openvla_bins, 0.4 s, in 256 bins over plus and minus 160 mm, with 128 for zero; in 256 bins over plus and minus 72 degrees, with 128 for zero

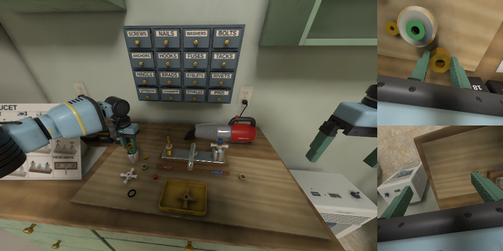R 340 72 278, 0 85 53, -99 -7 10, 110. L -282 101 605, -1 84 54, -99 -8 11, 37. Base. Head 7 32. Camera 454, 0 -84 -54

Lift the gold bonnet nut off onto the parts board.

128 128 128 128 128 128 255 128 136 133 128 128 128 2 128 128 128 128 128
